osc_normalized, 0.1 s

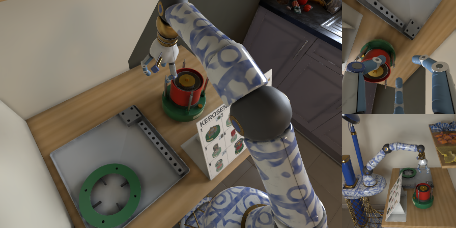R 660 -35 1143, 17 3 -98, 98 7 18, 66, tips 0 -41 147, 36 20 146, -36 21 147. Base. Camera 264 264 1636, 39 -37 -84, -62 -78 5

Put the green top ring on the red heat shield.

[-0.062, 0.127, -0.037, -0.016, 0.012, 0.096, -0.38, 0.000, -0.026, 0.000, 0.019, 0.012, 0.000, -0.019, 0.012, 0.000, 0.000, 0.000, 0.000]
